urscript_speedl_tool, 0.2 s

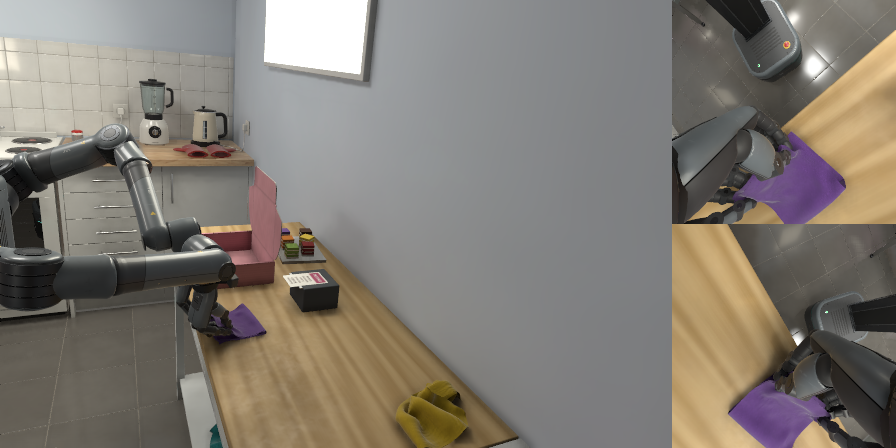R -214 637 1027, 47 70 53, -55 71 -44, 0, tips 16 41 124, 24 51 125, 6 51 126, -13 48 121. L -274 637 1118, 68 71 18, 64 -70 30, 0, tips 18 -47 119, 25 -60 124, 6 -58 124, -13 -55 121. Base. Camera 1478, 3 32 95, 100 -9 0

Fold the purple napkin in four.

speedl(in_tool([-0.005, 0.012, 0.019, 0.00, 0.00, 0.00]), a=5) # right
rq_move(255) # right
set_thumb([0.000, 0.000, 0.000]) # right
set_index([0.000, 0.000, 0.000]) # right
set_middle([0.000, 0.000, 0.000]) # right
set_ring([0.000, 0.000, 0.000]) # right
speedl(in_tool([0.005, -0.012, 0.010, 0.00, 0.00, 0.00]), a=5) # left
rq_move(255) # left
set_thumb([0.000, 0.000, 0.000]) # left
set_index([0.000, 0.000, 0.000]) # left
set_middle([0.000, 0.000, 0.000]) # left
set_ring([0.000, 0.000, 0.000]) # left
set_base([0.000, 0.000, 0.00])
